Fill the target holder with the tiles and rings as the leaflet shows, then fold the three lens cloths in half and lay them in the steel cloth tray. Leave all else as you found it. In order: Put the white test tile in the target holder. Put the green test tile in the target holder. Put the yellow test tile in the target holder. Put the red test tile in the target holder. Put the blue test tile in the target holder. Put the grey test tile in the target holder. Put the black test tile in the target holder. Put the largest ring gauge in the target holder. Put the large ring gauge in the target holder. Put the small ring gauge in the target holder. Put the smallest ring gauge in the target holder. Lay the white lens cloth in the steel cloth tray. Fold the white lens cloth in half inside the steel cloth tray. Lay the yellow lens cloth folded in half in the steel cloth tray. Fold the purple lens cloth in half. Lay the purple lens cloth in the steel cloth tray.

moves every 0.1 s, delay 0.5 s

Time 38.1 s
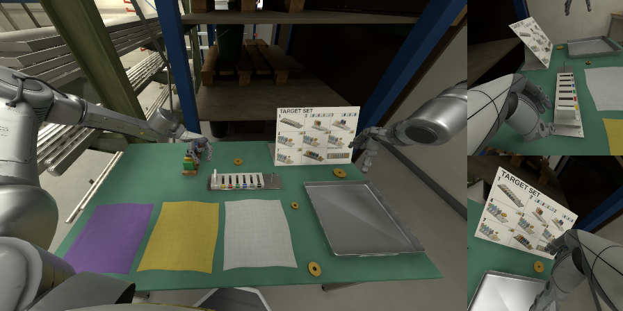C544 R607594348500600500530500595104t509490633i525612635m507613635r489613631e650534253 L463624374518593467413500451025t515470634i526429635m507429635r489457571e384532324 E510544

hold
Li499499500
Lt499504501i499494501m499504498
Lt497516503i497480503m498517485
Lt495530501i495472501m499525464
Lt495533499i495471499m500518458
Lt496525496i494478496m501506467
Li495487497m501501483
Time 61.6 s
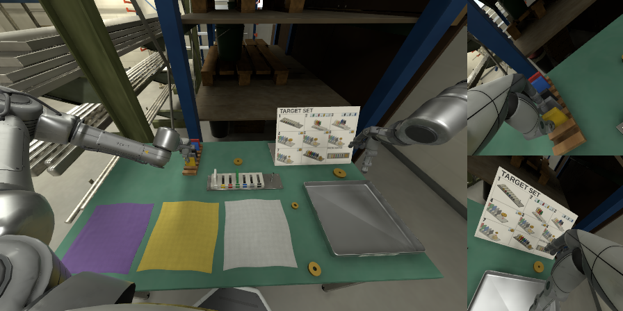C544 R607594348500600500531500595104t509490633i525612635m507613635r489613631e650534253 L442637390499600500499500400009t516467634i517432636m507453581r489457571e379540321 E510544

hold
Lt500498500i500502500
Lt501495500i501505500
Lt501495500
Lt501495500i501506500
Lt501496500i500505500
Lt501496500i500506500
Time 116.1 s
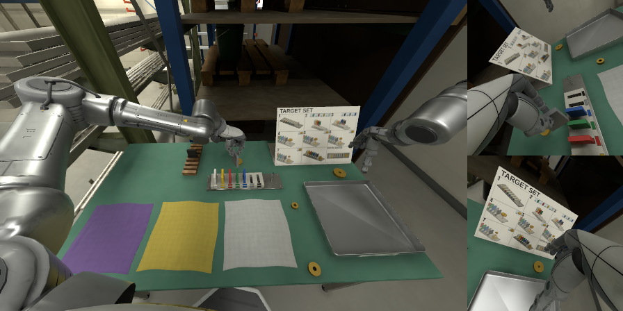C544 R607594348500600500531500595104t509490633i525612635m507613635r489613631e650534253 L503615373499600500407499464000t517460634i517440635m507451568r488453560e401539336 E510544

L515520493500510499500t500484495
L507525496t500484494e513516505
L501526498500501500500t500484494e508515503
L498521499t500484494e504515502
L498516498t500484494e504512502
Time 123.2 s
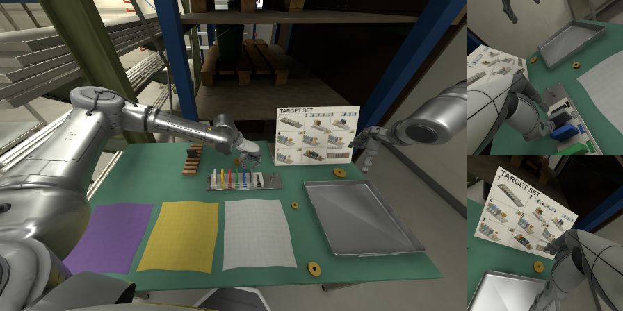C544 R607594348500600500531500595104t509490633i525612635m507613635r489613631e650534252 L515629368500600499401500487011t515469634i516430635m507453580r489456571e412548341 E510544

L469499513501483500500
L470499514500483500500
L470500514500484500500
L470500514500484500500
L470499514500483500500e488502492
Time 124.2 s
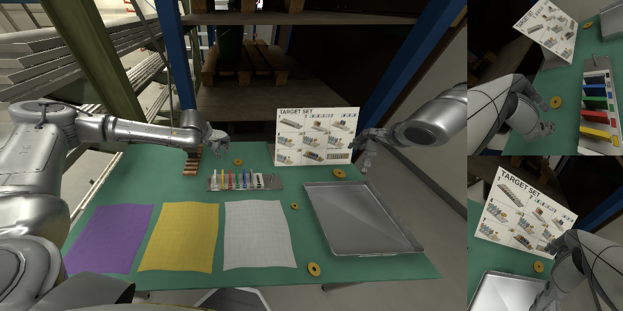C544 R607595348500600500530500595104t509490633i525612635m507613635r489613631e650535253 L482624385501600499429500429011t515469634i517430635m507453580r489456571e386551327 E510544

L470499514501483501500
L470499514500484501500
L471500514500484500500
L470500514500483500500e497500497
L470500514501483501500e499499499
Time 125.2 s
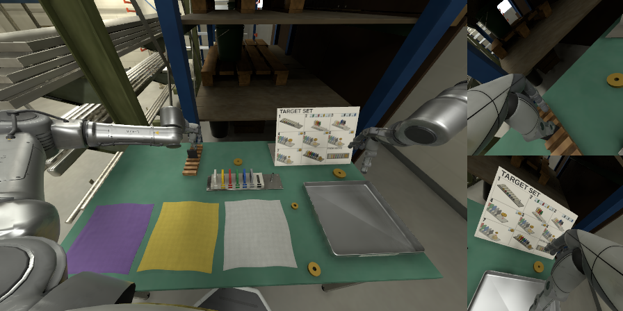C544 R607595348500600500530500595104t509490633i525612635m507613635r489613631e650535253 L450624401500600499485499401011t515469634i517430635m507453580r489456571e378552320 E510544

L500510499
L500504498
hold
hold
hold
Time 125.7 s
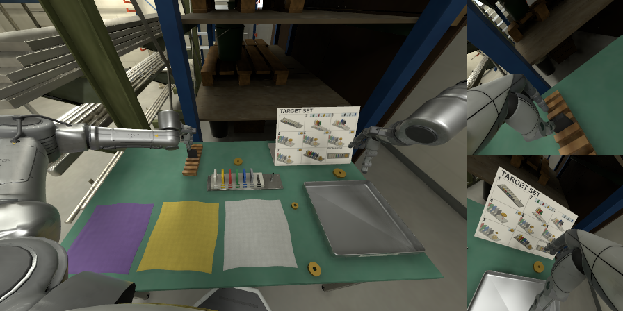C544 R607594348500600500531500595104t509490633i525612635m507613635r489613631e650534253 L442632405500600499500499400011t515469634i517430635m507453580r489456571e379557321 E510544

hold
hold
L500499500
hold
hold
L500499499
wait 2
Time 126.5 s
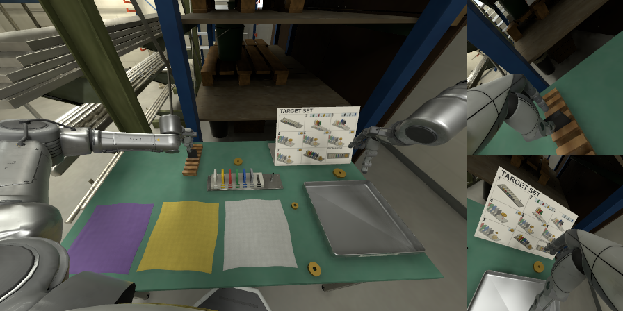C544 R607594348500600500531500595104t509490633i525612635m507613635r489613631e650534253 L442634405500600500499500400011t515469634i517430635m507453580r489456571e378558321 E510544

L500501498
L500503498
L500504499
L500504499
L500505499
L499504499501500500500
L499504499
L500503499
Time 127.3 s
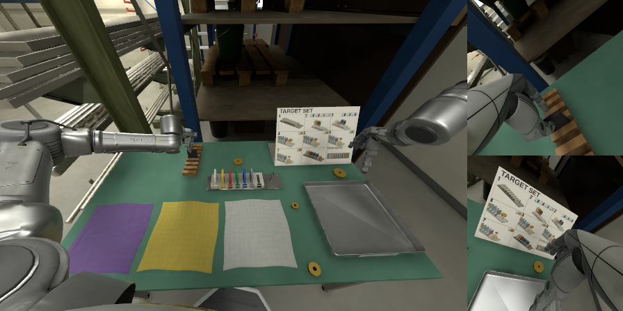C544 R607594348500600500531500595104t509490633i525612635m507613635r489613631e650534253 L443635405500600500499500400011t515469634i517430635m507453580r489456571e379559321 E510544

L500502499
L500501499
hold
L500500499
hold
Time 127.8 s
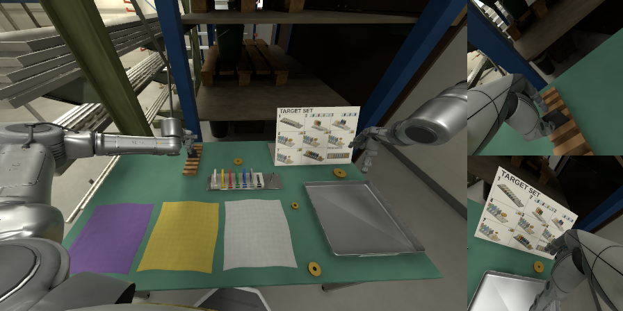C544 R607594348500600500530500595104t509490633i525612635m507613635r489613631e650534253 L443638405500600500499500400011t515469634i517430635m507453580r489456571e379561321 E510544

hold
Lt500499500i500501500
Lt501496500i500505500
hold
Lt500496500i500505500
Lt500497500i500505500
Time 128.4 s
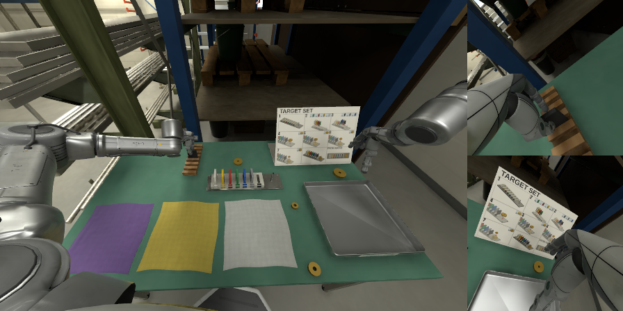C544 R607594348500600500531500595104t509490633i525612635m507613635r489613631e650534253 L443638405500600500499500400011t515469634i517430635m507453580r489456571e379561321 E510544

Lt501497500i501505500
Lt501497500i501505500
Lt501497500i501505500
Lt500498500i500503499
Lt500492497i501509496m500500498r500500498
Lt501485495i502514494m500500496r500500497
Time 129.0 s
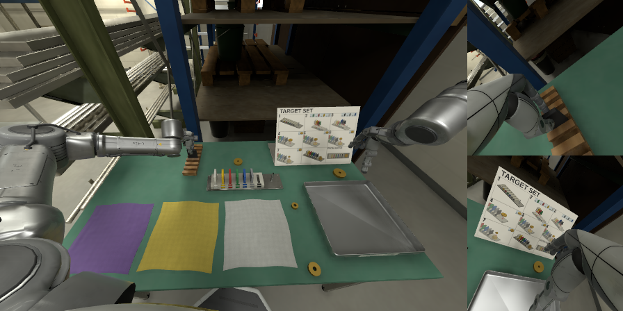C544 R607594348500600500531500595104t509490633i525612635m507613635r489613631e650534253 L443638405500600500499500400002t516463634i517438636m507453580r489456571e379561321 E510544

Lt502483494i503516494r500500497
Lt502484494m500500497r500500497
Lt501484495m500500497r500500497
Lt501484495m500500497r500500497
Lt501485495m500500497r500499497
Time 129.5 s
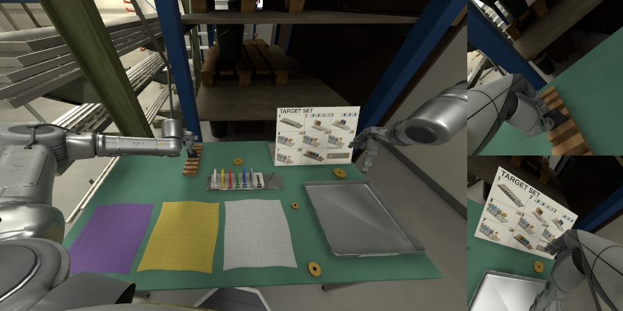C544 R607594348500600500531500595104t509490633i525612635m507613635r489613631e650534253 L443639405500600500499500400000t517462634i517441635m507453578r489456569e379561321 E510544

Lt501485494i502516493m500500497r500499497
Lt501485494m500500497r500499497
L500495499t502484494m500500497r500499497
L500490499t502484494i503515494m500500497
L500482499t502484494m500500497r500499498
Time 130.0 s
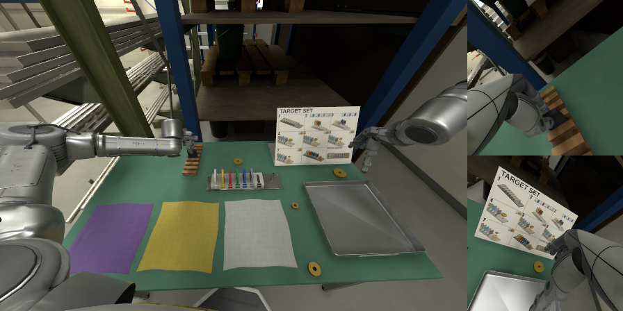C544 R607594348500600500531500595104t509490633i525612635m507613635r489613631e650534253 L443638405500600500499500400000t517461634i518441635m507452574r489456565e379561321 E510544

L499475499t502484495m500499498r500499499e499483501
L499468499t501484495
L500464498t502484495
L502464498499501500500t502484495
L506466497500503500500t502484495
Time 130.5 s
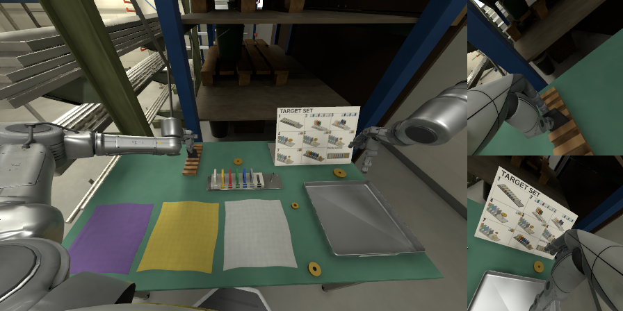C544 R607594348500600500531500595104t509490633i525612635m507613635r489613631e650534253 L443636405500600500499500400000t517462634i518441635m507452570r489454561e379560321 E510544

L514476493500508500500t502484495
L523487488500512500500
L528494487500514500500e507496506
L528498487500515500500
L528499486499515500500
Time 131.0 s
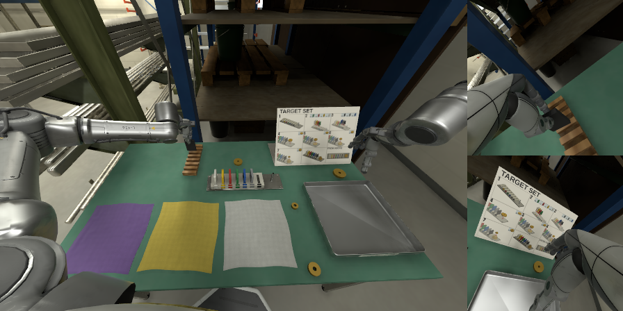C544 R607594348500600500531500595104t509490633i525612635m507613635r489613631e650534253 L444617405500600501498501400000t517461634i519441635m507451568r489454560e377549320 E510544

L528499486499514500500
L528499486500514500500
L528500486500515499500
L528500486500515499500
L528500486500514499500e511498509
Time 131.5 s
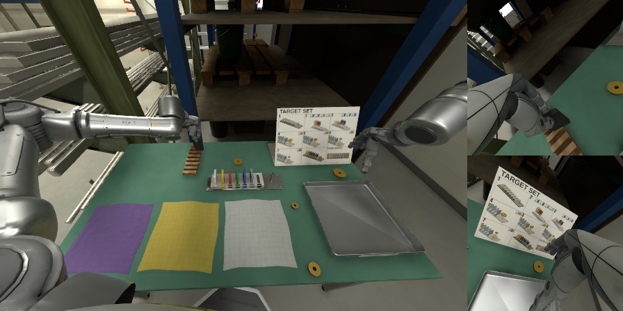C544 R607595348500600500531500595104t509490633i525612635m507613635r489613631e650534253 L458614398500600500472500404000t517461634i519441635m507451568r489454560e379547322 E510544

L528499486500515500500
L528499486500515500500
L528500486500514499500
L528499486500514499500
L528499486500515500500
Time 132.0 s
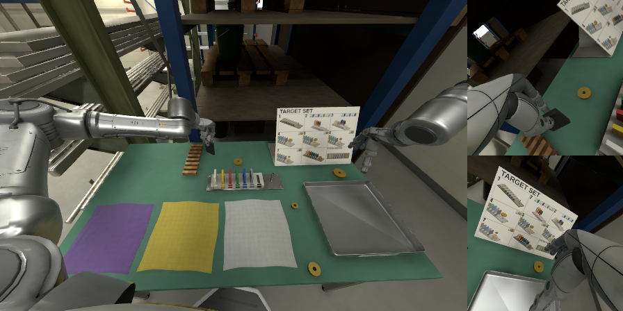C544 R607595348500600500531500595104t509490633i525612635m507613635r489613631e650534253 L474615391500600500448500415000t517461634i519441635m507451568r489454560e384547325 E510544

L527499486500515500500
L527499486499514500500
L527499486499514499500
L528500486500515499500
Re499502503 L528500486500515500500e522495511
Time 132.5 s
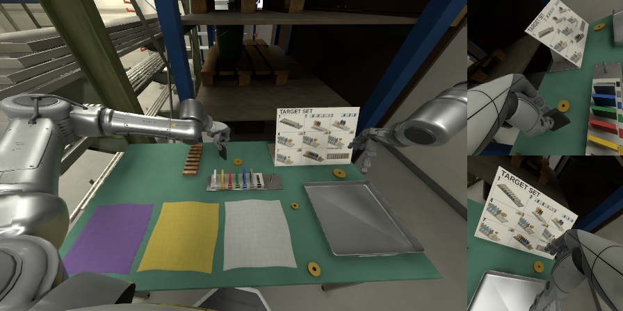C544 R607595348500600500531500595104t509490633i525612635m507613635r489613631e650535253 L489615384500600501426500433000t517461634i519441635m507451568r489454560e391547330 E510544

L527499487500514500500e523494511
L528499487500514499500e523495510
L528499486500514499500e524498510
L527499486500515500500e526500510
L527498486500515500500e526497509
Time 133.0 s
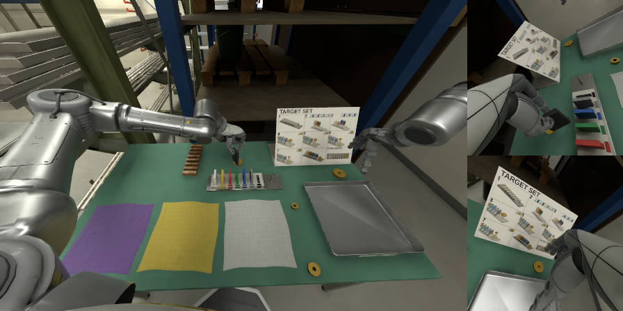C544 R607595348500600500531500595104t509490633i525612635m507613635r489613631e650535253 L503616378500600500412500453000t517461634i519441635m507451568r489454560e398547335 E510544

L527501486500514500500
L524508487500512500500t504484494
L520516489500510499500
L511524493500507499500
L503526497
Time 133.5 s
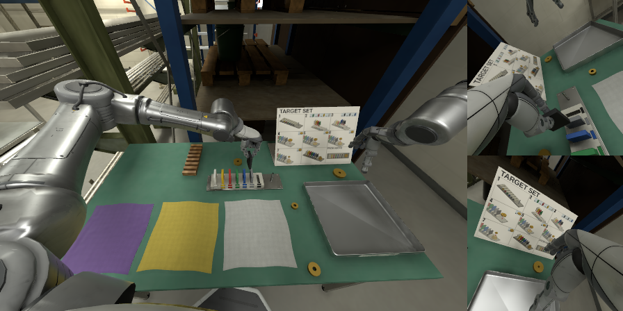C544 R607594348500600500531500595104t509490633i525612635m507613635r489613631e650534253 L520615370500600500402500481000t517461634i519441635m507451568r489454560e413543341 E510544

L499524499
L498519499
L498513499e503508500
L499507498t504484494e505503501
Lt504484494i501515494
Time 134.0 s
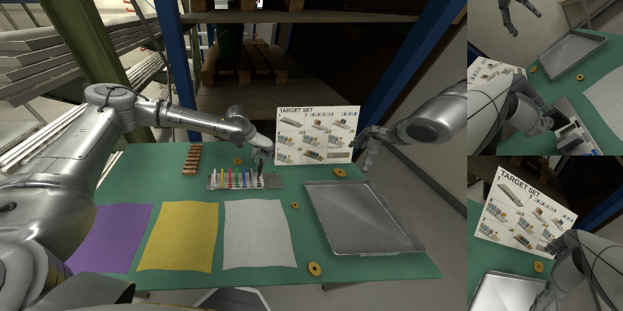C544 R607594348500600500531500595104t509490633i525612635m507613635r489613631e650534253 L529624366500600500400500497000t517461634i519441635m507451568r489454560e422549343 E510544

L499500499t505484494
Lt505484494
Lt505484494
Lt505484495
Lt505484495
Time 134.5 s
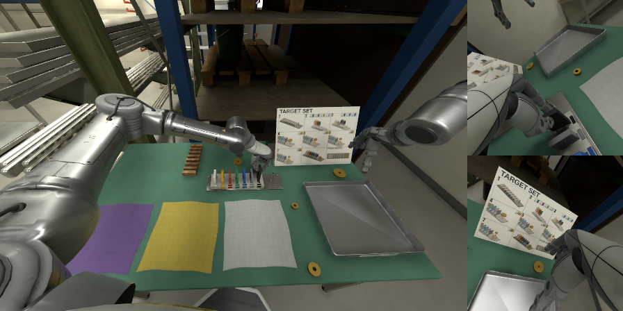C544 R607594348500600500531500595104t509490633i525612635m507613635r489613631e650534253 L529631366500600500400500497000t517461634i519441635m507451568r489454560e423553344 E510544

Lt505484495
L498499498t505484494
Lt505484494
Lt505484494
L499499499t505484495
Lt505484495
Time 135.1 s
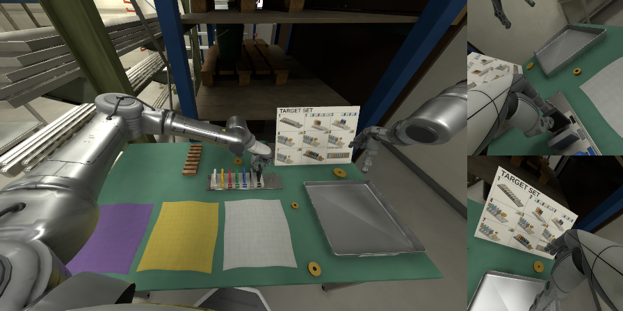C544 R607594348500600500531500595104t509490633i525612635m507613635r489613631e650534253 L529631366501600500400501497000t517461634i517440635m507451568r489454560e423553344 E510544

L499500499500499499500t505484495
L498501500500497497500t505484494
L498501500501497496500t505484494
L498501499501498498500t505484494
L499501499t505485494
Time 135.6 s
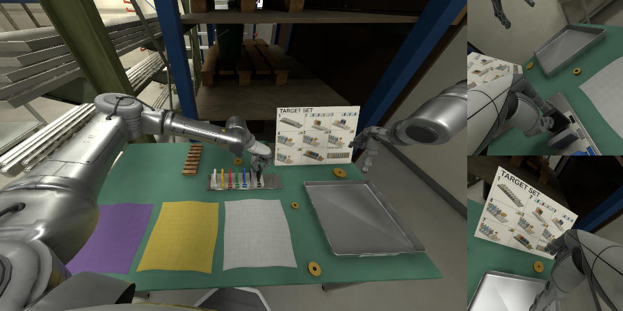C544 R607594348500600500531500595104t509490633i525612635m507613635r489613631e650534253 L528631366501600500400501497000t517461634i517440635m507451568r489454560e422553343 E510544

L499502499t505485495
L499502499t504485495
L499502499t504484495
L498503499
L498503499
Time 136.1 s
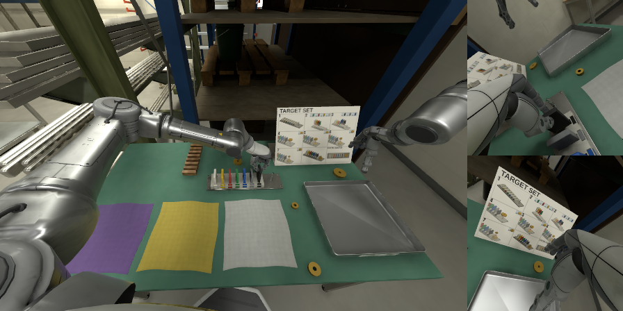C544 R607594348500600500530500595104t509490633i525612635m507613635r489613631e650534253 L528632366504600501400504493000t517461634i517440635m507451568r489454560e421556343 E510544

L499504499
L499504498
L499505498
L499505499
L499504499
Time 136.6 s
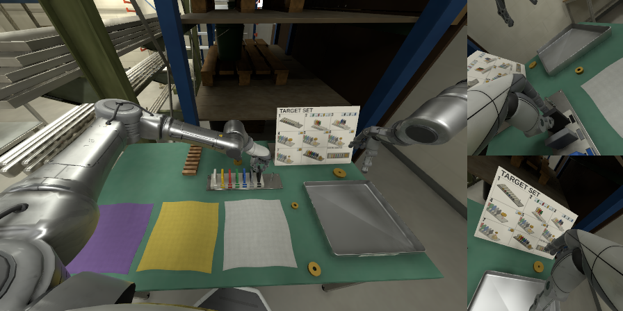C544 R607594348500600500531500595104t509490633i525612635m507613635r489613631e650534253 L528634367504600501400504493000t517461634i517440635m507451568r489454560e420557343 E510544

L499504499
L499503499
L499502499
hold
hold
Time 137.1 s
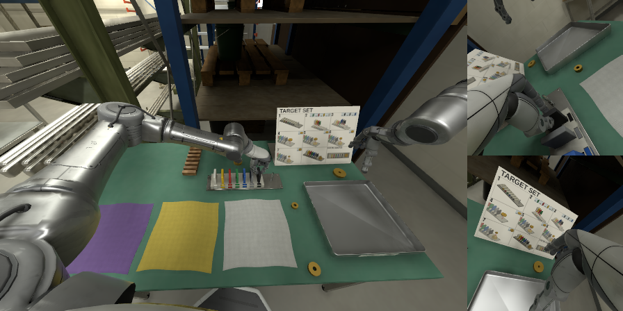C544 R607594348500600500531500595104t509490633i525612635m507613635r489613631e650534253 L528637366504600501400504493000t517461634i517440635m507451568r489454560e421559343 E510544

Lt503488496i502512496
Lt501496499i501504499
Lt500501500i500499500
hold
Lt500501500
Lt500501500i500499500
Lt499503500i499497500
Lt499504499i499495499
Lm500500501
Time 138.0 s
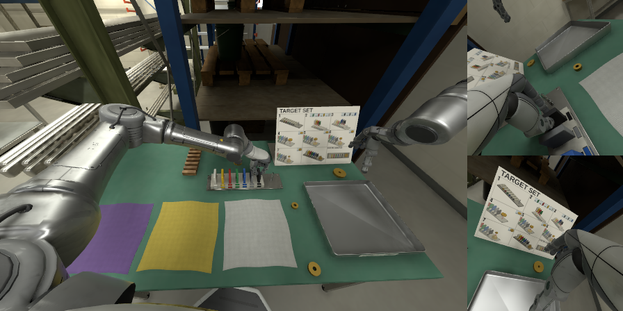C544 R607594348500600500531500595104t509490633i525612635m507613635r489613631e650534253 L528638367504600501400504493002t516463634i517439636m507451568r489454560e421560343 E510544

Lt500501500i500496500m500500502r500502505
Lm500503505
L499497499t500499501m500503505r500501506
L499494499m500500503r500501505
L499491499m500500503r500501505
L499489499r500501504
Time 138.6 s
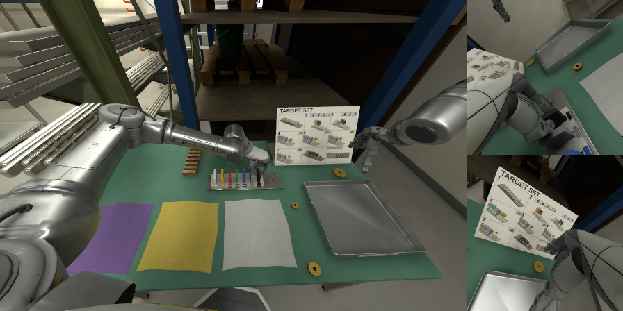C544 R607594348500600500531500595104t509490633i525612635m507613635r489613631e650534253 L528638367504600501400504493008t516467633i517434635m507451569r489454561e421560343 E510544

L499487499m500500502
L499487498m500500502
L499489498m500500502r500500501
L499493499m500500502
L499496500m500500502
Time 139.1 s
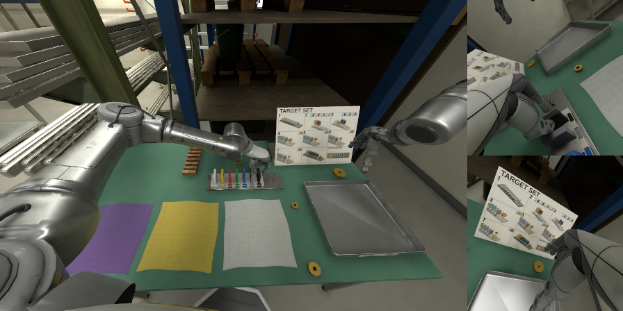C544 R607594348500600500531500595104t509490633i525612635m507613635r489613631e650534253 L528635367504600501400504493007t516466634i517432635m507454575r489456570e421558343 E510544

Lm500500502
Lm500500502
Lm500499502
hold
Rr500498500
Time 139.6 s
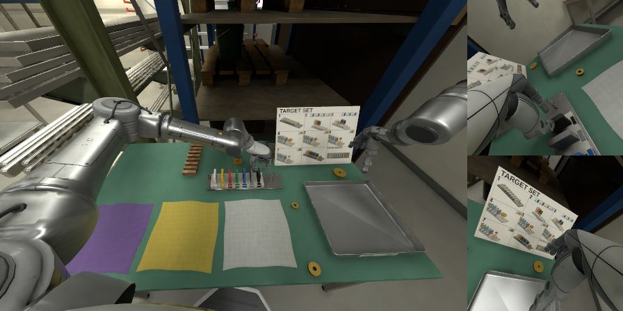C544 R607594348500600500531500595104t509490633i525612635m507613635r489613631e650534253 L528631367504600501400504493007t516466634i517432635m507454577r489457571e420555343 E510544

Rr499479500
Ri501500500r499445485
Rr500437458
Rr501455444
Rr502484457
hold
Rr501500494
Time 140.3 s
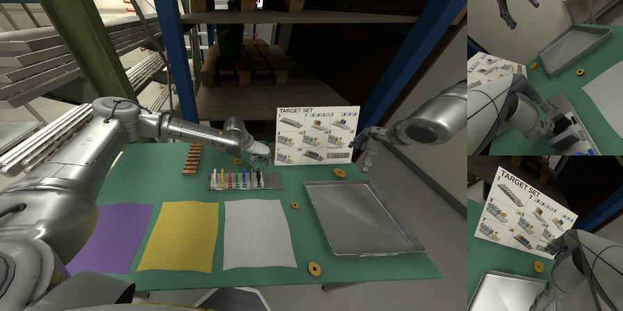C544 R607594348500600500531500595104t509490633i525612635m507613635r488600632e650534253 L528631367504600501400504493007t516466634i517432635m507453580r489457571e420555343 E510544

Rt501504501i500498501m500498500 L498498498
R501502502500501500500t501507501i500494501m500495500 L495494497500498500500
R504505505500502500500t502510500i500491500m500492500r500500499 L491487496500496500500
R509511510500503500500t502510500i500492499m500490500 L484476493499492501500
R513515515501505499500t501508500m500489500 L476467490499488502500e475481493
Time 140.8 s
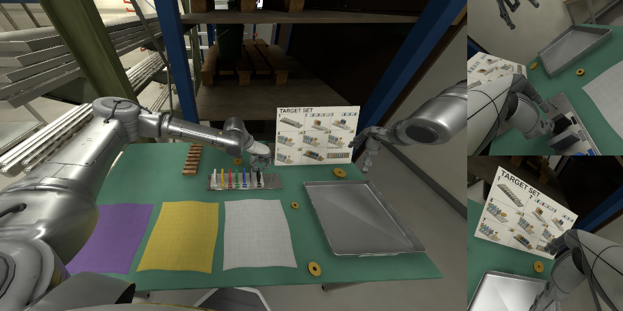C544 R607594348500600500531500595104t509490633i526612635m507613635r489543573e650534253 L528631367504600501400504493007t516466634i517432635m507453580r489457571e420555343 E510544

R516518518501506499500t501503500i500499499m500495500 L470466487499486502500e470480491
R516518518501505500500t500503500i500497500m500495500 L466470486499486502500
R516519518501505500500t500503500m500499500 L462479485499487502500
R516518518501506499500t500511501i500493501m500495500r500500498 L458486485500488501500
R515518518501506499500t500501500i500499500m500499500r499500500 L456491484500488500500
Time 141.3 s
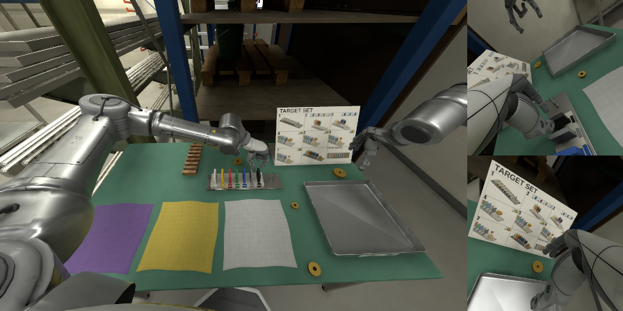C544 R610598352500600500534500594084t511502634i526601636m506603635r490543571e650536254 L523624365503600500401503484007t516466634i517432635m507453580r489457571e415553342 E510544

R515518518501506499500t500498500i500499500 L454494484499488500500
R516519518501506499500r500500501 L454495484499489501500
R517519518501506499500 L455496484499489501500
R517519518501505499500 L455496483499489501500
R515517517501505499500 L457496484499489501500e468487468
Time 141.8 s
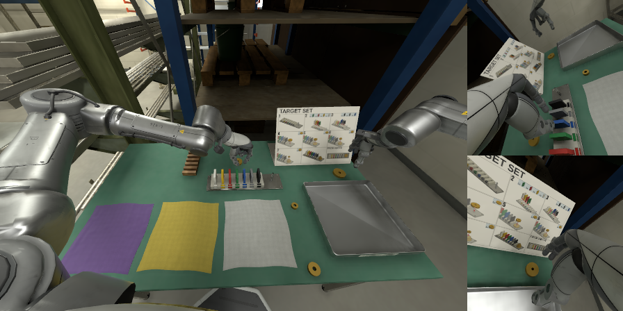C544 R620610363500600500544500590068t512511635i526595636m506595635r489543570e648543263 L501611356501600501409501458007t516466634i517432635m507453580r489457571e391546331 E510544

R510512511501504499500 L469497489500492501500e481477478
R505507506 L483498493500496500500e494469489
R504505504501501500500 L490499495499497500500e506455497
R504506503501502500500 L489499495499497501500e512447498
R504505503 L487497496500497501500e510455495
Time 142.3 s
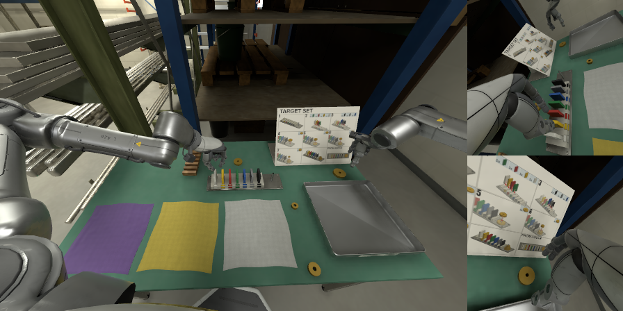C544 R630620373501600500553499585074t511506634i526596635m506596635r489543571e645550271 L478609348501600500420501440007t516466634i517432635m507453580r489457571e371542314 E510544

R503505502 L486498495499497500500e506469493
R502504502500501500500 L487499494499497500500e505476494
R502506503500502499500 L485498494499497500500e504475492
R504514505501502499500 L478497492500495500500e503470486
R506521506501502500500 L480498493500495501500e502477489
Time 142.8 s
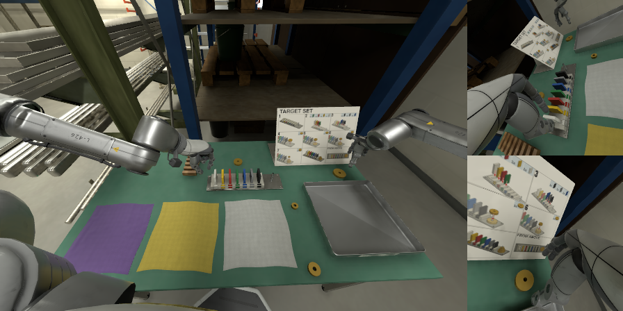C544 R632624376501600501556498583074t511506634i526596635m506596635r489543571e643553273 L470608346500600501425501434007t516466634i517432635m507453580r489457571e372521309 E510544

R504516503 Le503490497
R501506501
L500500500499500500500
hold
hold
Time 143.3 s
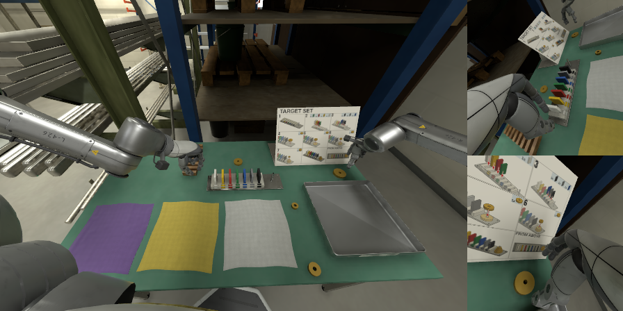C544 R634630379501600501558498581074t511506634i526596635m506596635r489543571e643555275 L462607343501600501429501429007t516466634i517432635m507453580r489457571e373510304 E510544

hold
hold
hold
L500500499
hold
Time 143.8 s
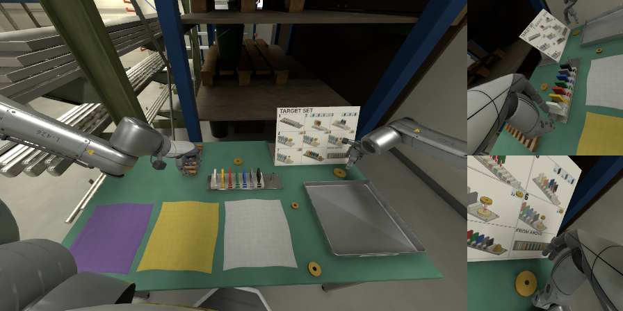C544 R635633380501600502559498581074t511506634i526596635m506596635r489543571e642558276 L461607343501600500430500428007t516466634i517432635m507453580r489457571e373507302 E510544

hold
R500504499
R500510499
R500517499
R500521499
R500523499
R500524499
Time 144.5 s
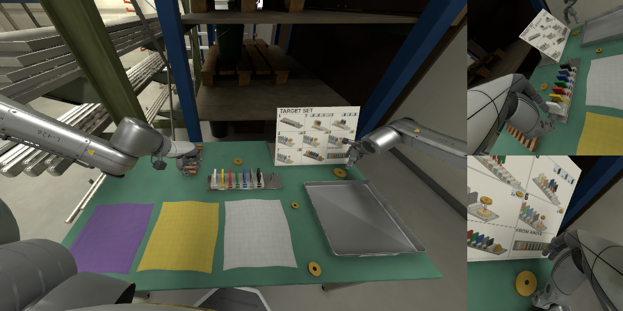C544 R635633380501600502559498581074t511506634i526596635m506596635r489543571e641558276 L461607343501600499430500428007t516466634i517432635m507453580r489457571e373507302 E510544

R500521499
R500517499
R499513498
R500508498
hold
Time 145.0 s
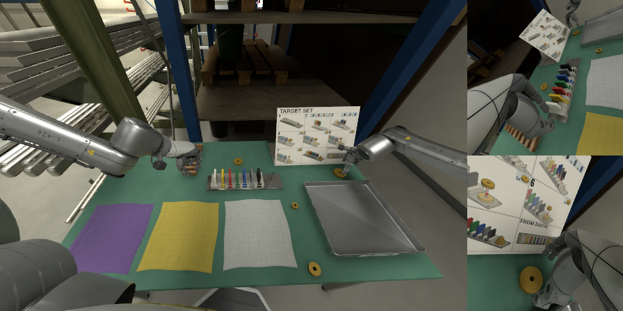C544 R635643380501600501559498581074t511506634i526596635m506596635r489543571e640563278 L461607343501600499430500428007t516466634i517432635m507453580r489457571e373507302 E510544

hold
hold
R499499499
R499501499
R499502499
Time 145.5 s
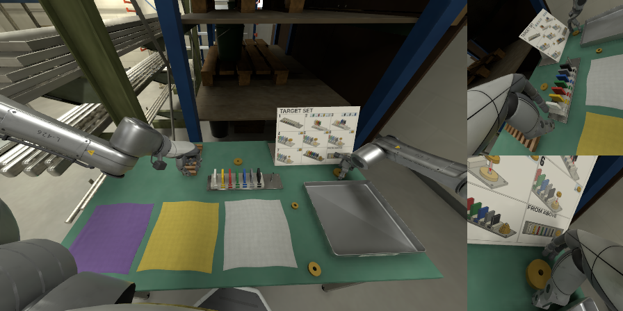C544 R635652379501600502559498581074t511506634i526596635m506596635r489543571e638568279 L461607343501600499430500428007t516466634i517432635m507453580r489457571e373507302 E510544

R500502499
R500502499
R499502499
R499502499
R499502499
R499503499
R500499499
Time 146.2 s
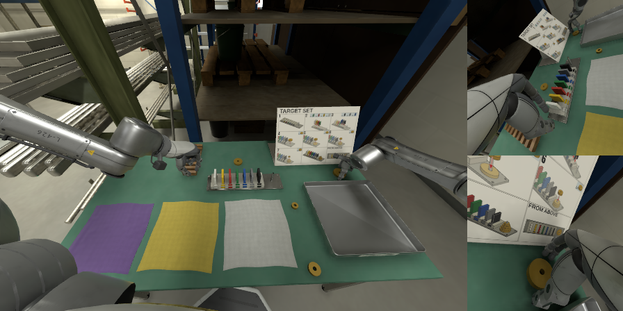C544 R635653379501600502559498581074t511506634i526596635m506596635r489543571e638568279 L461607343501600499430500428007t516466634i517432635m507453580r489457571e373507302 E510544

hold
hold
R499499499
hold
hold
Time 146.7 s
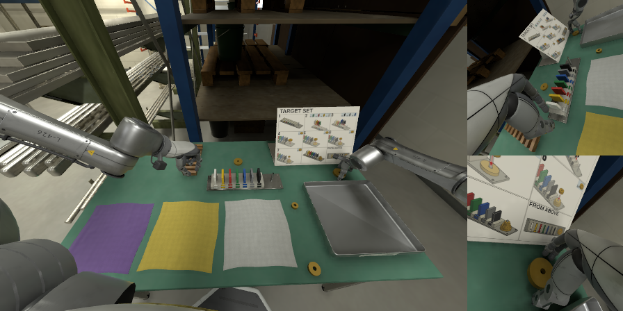C544 R635654380501600502558498581074t511506634i526596635m506596635r489543571e638569279 L461607343501600500430500428007t516466634i517432635m507453580r489457571e373507303 E510544

Ri500499500m500499500
Rt501503500i500496500m500495500
Rt501507500i500492500m500492500
Rt502510500i500490500m500490500
Rt502511500i500489500m500490500
Rt502510500i500495500m500495500
Rt501503500i500499500m500496500
